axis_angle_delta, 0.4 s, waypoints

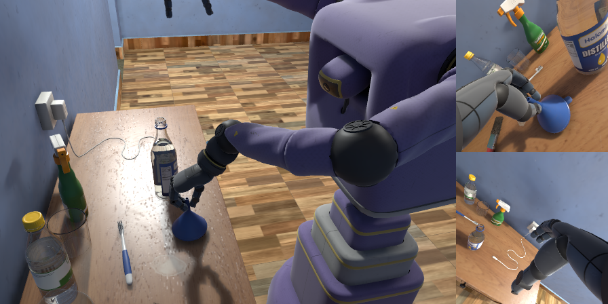R 532 -213 447, 0 0 -100, 100 0 0, 83, tips 17 -11 104, 26 92 107, 7 92 107. L 589 100 90, 0 1 -100, -100 -1 0, 4, tips 17 -29 105, 26 -48 107, 7 -48 107. Camera 640 724 640, -19 -81 -55, -98 21 2

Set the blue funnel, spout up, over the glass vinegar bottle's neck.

right position: 0.0 0.0 0.0; rotation: -0.26 -0.97 0.02 0.1
left position: 0.8 -2.9 14.3; rotation: -0.33 0.81 -0.49 0.1; gripper: 0.0; thumb: 0.1 -0.6 -0.1; index: 0.0 0.4 -0.2; middle: 0.0 0.3 -0.1
